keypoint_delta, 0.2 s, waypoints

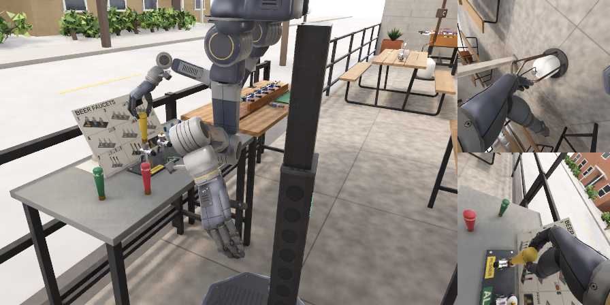R -345 439 1307, 0 100 0, -86 0 -51, 25, tips 13 26 124, 24 67 125, 6 65 124, -10 41 57, -22 42 51. L 32 469 610, 69 69 23, 22 -49 84, 96, tips 15 12 123, 21 -106 124, 4 -106 125, -13 -107 122, -28 -104 102. Base. Camera 682, 1 42 91, 100 -3 0

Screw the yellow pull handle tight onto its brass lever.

R502500499487499485513500514t510527491i497484496m500490497r500502499l500500499 L501500500499500500499500500 B500500500
